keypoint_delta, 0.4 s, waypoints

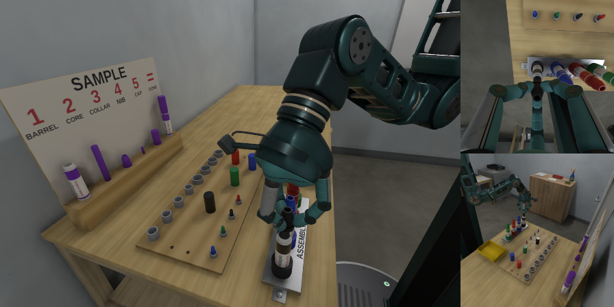R 73 264 250, 0 100 0, 75 0 67, 15, tips 0 -15 151, 13 8 151, -14 8 151. Base. Camera 406, -3 50 87, 100 6 0

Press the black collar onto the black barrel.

R499510501503501503496501497t500523486i470483477m529483478 B499500499
